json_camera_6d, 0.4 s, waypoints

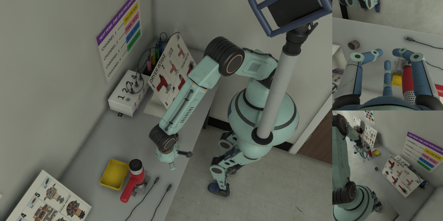R 18 212 1247, 12 47 87, -69 67 -26, 27, tips 0 -21 146, 19 11 146, -18 11 146. Base. Camera 1276, 0 -59 -81
{"arm": {"position": [0.018, 0.212, 1.247], "rotation": [0.712, 0.571, -0.408, -0.691, 0.673, -0.265], "gripper": 0.027, "thumb": [0.000, -0.021, 0.146], "index": [0.019, 0.011, 0.146], "middle": [-0.018, 0.011, 0.146]}, "base": [0.000, 0.000, 0.000]}

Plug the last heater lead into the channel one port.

{"arm": {"position": [0.001, 0.341, 1.265], "rotation": [0.840, 0.441, -0.314, -0.536, 0.759, -0.368], "gripper": 0.027, "thumb": [0.000, -0.021, 0.146], "index": [0.019, 0.011, 0.146], "middle": [-0.018, 0.010, 0.147]}, "base": [0.000, 0.000, 0.000]}
